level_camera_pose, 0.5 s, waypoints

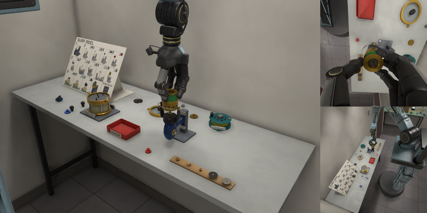R 37 396 935, 0 100 4, 59 -3 81, 46, tips 0 -37 176, 30 16 178, 0 33 178, -30 11 178. Base. Camera 619, 0 44 90, 100 0 0
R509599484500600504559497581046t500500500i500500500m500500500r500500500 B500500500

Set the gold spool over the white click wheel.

R509605484500600504559497581031t500506499i500494498m500495499r500497499
